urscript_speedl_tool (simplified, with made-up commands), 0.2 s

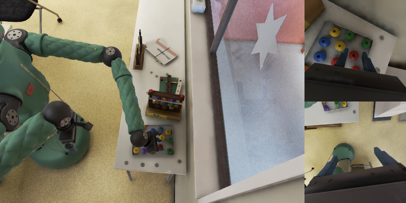R -292 837 306, 0 100 0, 10 0 -100, 110. L 78 1175 382, 56 82 11, 18 0 -98, 41. Base. Camera 1221, 2 87 49, 100 -3 0

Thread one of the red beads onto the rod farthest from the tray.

right: speedl(in_tool([0.000, 0.000, 0.000, 0.00, 0.00, 0.00]), a=5)
right: rq_move(0)
left: speedl(in_tool([-0.026, -0.003, 0.030, 0.00, 0.00, 0.00]), a=5)
left: rq_move(159)
set_base([0.000, 0.000, 0.00])
